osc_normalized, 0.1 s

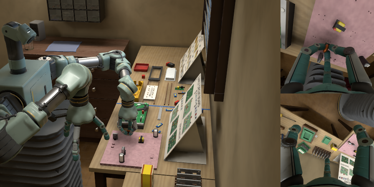R 386 -320 318, 0 0 -100, 0 100 0, 142, tips 0 -82 147, 71 41 147, -71 41 147. L 453 160 49, 0 0 -100, 83 -55 0, 10, tips 0 12 146, 13 -7 147, -11 -6 146. Base. Camera 708 -1236 984, -12 88 -46, 99 14 0

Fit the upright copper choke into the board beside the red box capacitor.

[0.000, -0.002, -0.001, 0.000, 0.000, 0.000, -1.00, 0.000, 0.000, 0.000, 0.000, 0.000, 0.000, 0.000, 0.000, 0.000, 0.019, 0.134, 0.026, 0.018, -0.002, -0.267, 1.00, 0.000, 0.000, 0.000, 0.000, 0.000, 0.000, 0.000, 0.000, 0.000, 0.000, 0.000, 0.000]
